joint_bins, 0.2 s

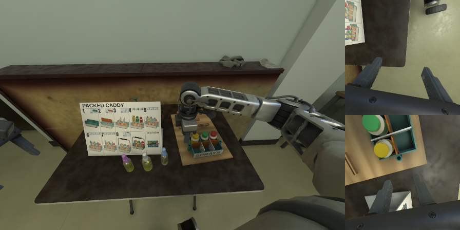R joints 63 47 -69 113 -107 97 -16, 401 -182 131, 1 0 -100, -98 22 0, 40. L joints 97 71 -88 119 -84 97 -69, 370 301 241, 0 0 -100, -90 44 0, 75. Torso joints 397. Base. Head -19 41. Camera 119 -28 528, 71 -25 -66, -33 -95 0

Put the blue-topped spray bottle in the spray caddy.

132 107 125 130 127 136 150 92 128 128 128 128 128 128 128 175 128 128 128 128 128 128
